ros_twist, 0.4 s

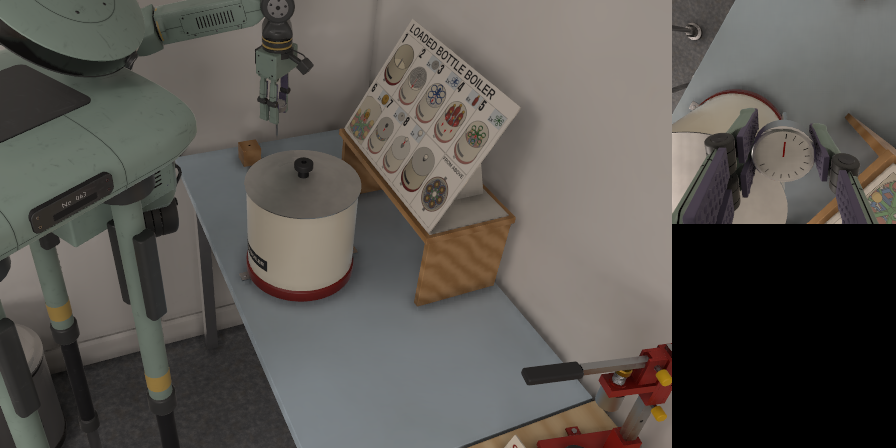R 649 38 1041, 0 1 -100, 100 10 0, 42. Base. Camera -390 -830 1810, 65 43 -63, 59 -81 6

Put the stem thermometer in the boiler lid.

twist: {linear: {x: -0.116, y: -0.182, z: 0.104}, angular: {x: 0.01, y: -0.01, z: 0.01}}
gripper: {position: 0.039}
cmd_vel: {linear: {x: 0.000, y: 0.000}, angular: {z: 0.000}}
